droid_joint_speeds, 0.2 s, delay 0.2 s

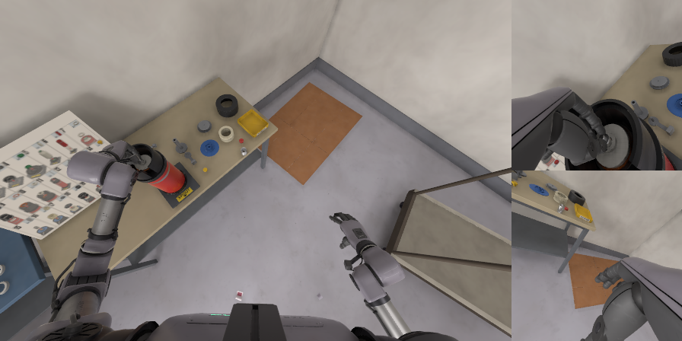R joints -53 35 131 7 -38 22, 230 -339 173, 0 0 -100, 99 15 0, 96, tips 15 -12 123, 26 105 124, 5 106 125, -16 106 122, -40 102 103. L joints 0 40 120 16 -85 44, 467 457 332, 4 2 -100, -88 -47 -4, 0, tips 15 -38 124, 21 -57 125, 5 -49 123, -12 -43 55, -28 -40 51. Torso joints 558. Base. Camera 215 1 924, 35 1 -94, 2 -100 0

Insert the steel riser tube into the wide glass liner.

[0.00, 0.01, 0.00, -0.01, 0.01, 0.01, 0.00, 0.000, 0.000, 0.000, 0.000, 0.000, 0.000, 0.000, 0.000, 0.000, 0.000, 0.000, 0.000, 0.000, 0.000, 0.000, -0.02, -0.05, -0.03, -0.05, 0.04, -0.03, 0.99, 0.000, 0.000, 0.000, 0.000, 0.000, 0.000, 0.000, 0.000, 0.000, 0.000, 0.000, 0.000, 0.000, 0.000, 0.000, 0.000, 0.000, 0.000, 0.00]
